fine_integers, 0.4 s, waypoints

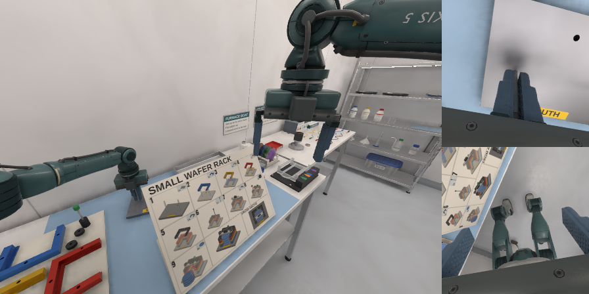R 413 -56 376, 0 0 -100, 0 -100 0, 110. L 514 475 44, 0 0 -100, 51 -86 0, 6. Base. Camera 119 19 519, 88 19 -44, 21 -98 0
41287,-5586,37635,-31412,-3,-1,11000,51416,47471,4350,-30286,-8341,-11,587,0,0,0

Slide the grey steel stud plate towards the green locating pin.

41263,-5605,37619,-31411,-6,-8,11000,50084,49630,4346,-30317,-8286,-15,0,22,-30,-15
